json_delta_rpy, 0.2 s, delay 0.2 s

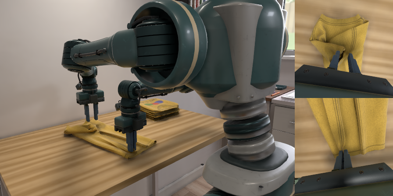R 308 114 826, 0 1 -100, 13 -99 -1, 3. L 607 111 864, 1 1 -100, -12 -99 -1, 26. Base. Camera -305 561 1186, 74 -63 -23, -65 -76 -2

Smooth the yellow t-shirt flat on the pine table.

{"right": {"grip": 0.04}}
